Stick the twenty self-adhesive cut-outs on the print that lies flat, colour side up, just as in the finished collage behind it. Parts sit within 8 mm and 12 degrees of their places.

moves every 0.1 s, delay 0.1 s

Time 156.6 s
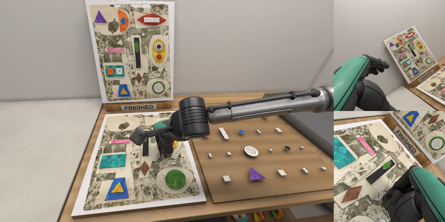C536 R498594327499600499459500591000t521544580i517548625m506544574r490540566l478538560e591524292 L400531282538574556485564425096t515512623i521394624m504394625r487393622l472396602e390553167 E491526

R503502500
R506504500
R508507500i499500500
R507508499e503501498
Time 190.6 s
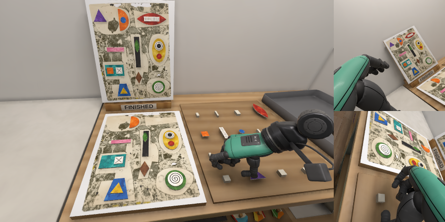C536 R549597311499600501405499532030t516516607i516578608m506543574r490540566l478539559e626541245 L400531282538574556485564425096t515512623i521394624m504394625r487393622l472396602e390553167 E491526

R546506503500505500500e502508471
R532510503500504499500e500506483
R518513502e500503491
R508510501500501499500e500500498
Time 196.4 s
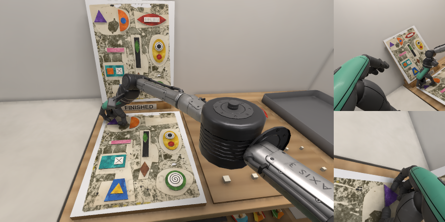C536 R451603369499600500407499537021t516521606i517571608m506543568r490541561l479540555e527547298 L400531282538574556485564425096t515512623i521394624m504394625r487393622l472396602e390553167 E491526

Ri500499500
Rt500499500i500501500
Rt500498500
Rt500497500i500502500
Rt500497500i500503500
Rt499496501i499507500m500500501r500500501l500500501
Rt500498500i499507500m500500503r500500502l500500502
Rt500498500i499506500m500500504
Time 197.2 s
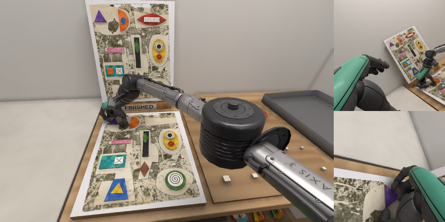C536 R451603369499600500407499537027t516517607i517574607m506543569r490541561l479540555e527547298 L400531282538574556485564425096t515512623i521394624m504394625r487393622l472396602e390553167 E491526

Ri500501500m500500504r500500502l500500502
Rr500500502
R500499500m500500502r500500502
R501497500r500500502l500499501
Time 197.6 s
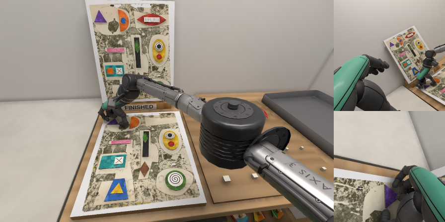C536 R451603369499600500407499537030t516517607i516579607m506543573r490541564l478540558e527547298 L400531282538574556485564425096t515512623i521394624m504394625r487393622l472396602e390553167 E491526

R502491501499502500500i500499500
R506485502499505500500
R517485503500510500500l501499501
R532490505500515500500
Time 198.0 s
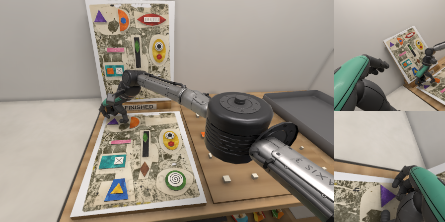C536 R452600369499600499408500540030t516516607i516578607m506543574r490541566l478539559e529545299 L400531282538574556485564425096t515512623i521394624m504394625r487393622l472396602e391553167 E491526

R540495507499518501500
R541498506498519501500e543483506
R541500506498519501500e539482502
R541499506499520501500
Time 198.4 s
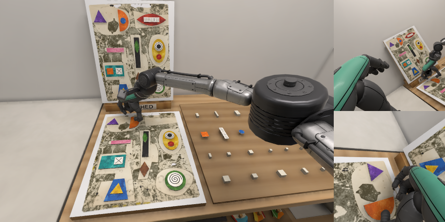C536 R468597372498600499423500564030t516516607i516578607m506543574r490541566l479539560e549538303 L400531282538574556485564425096t515512623i521394624m504394625r487393622l472396602e390553167 E491526

R541500506499520501500
R541499507499519501500
R541500507499519501500
R541499507499519501500e523487495
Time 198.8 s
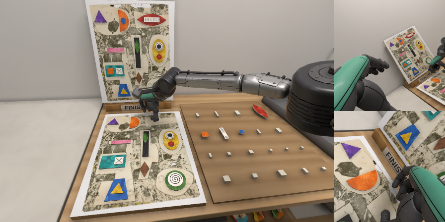C536 R486597374496600498444499583030t516516607i516578607m506543574r490541566l479539560e564532302 L400531282538574556485564425096t515512623i521394624m504394625r487393622l472396602e390553167 E491526

R540499506499520501500
R540499506499520501500
R541500506499519500500
R541500507499519501500e518493493
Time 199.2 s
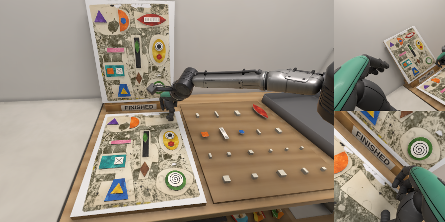C536 R503597377493600498470500595030t516516607i516578607m506543574r490541566l479539560e574528300 L400531282538574556485564425096t515512623i521394624m504394625r487393622l472396602e390553167 E491526

R541499507500519501500
R541500506500519501500
R541500506500519501500
R541500506499520501500
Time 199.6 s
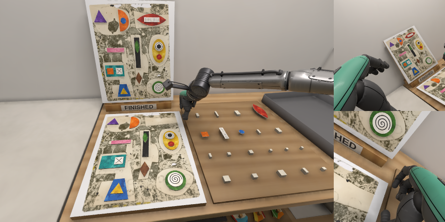C536 R518597379491600500494500600030t516516607i516578607m506543574r490541566l479539560e582526297 L400531282538574556485564425096t515512623i521394624m504394625r487393622l472396602e390553167 E491526

R541499507500520501500e512498494
R541499506500519501500e510497495
R541499506500519500500e510498494
R540500506500519500500e509501495
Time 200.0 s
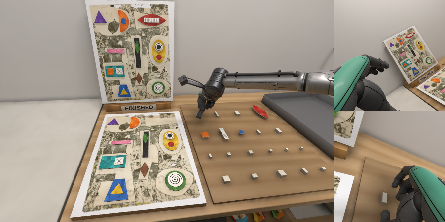C536 R535597382489599502522500597030t516516607i516578607m506543574r490541566l479539560e588526294 L400531282538574556485564425096t515512623i521394624m504394625r487393622l472396602e390553167 E491526

R540500506501519501500e508500496
R540500506501519501500e510505495
R540500506500519501500e509510497
R541499506500519501500
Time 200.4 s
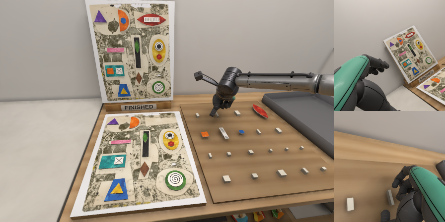C536 R555597385489599506552501586030t516516607i516578607m506543574r490541566l479539560e592526292 L400531282538574556485564425096t515512623i521394624m504394625r487393622l472396602e390553167 E491526

R541500506501519500500
R540499506501519500500
R540500506501519501500
R540500506501519501500
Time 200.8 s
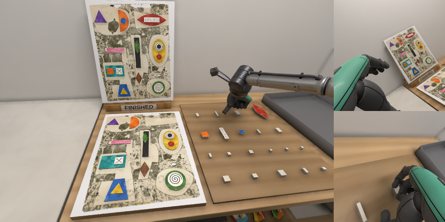C536 R570597387490599509571501570030t516516607i516578607m506543574r490541566l479539560e594529291 L400531282538574556485564425096t515512623i521394624m504394625r487393622l472396602e390553167 E491526

R540500506501520500500e496502502
R540499506501520500500e494502503
R540499507502519500500e493504505
R540501506502519500500e491507506
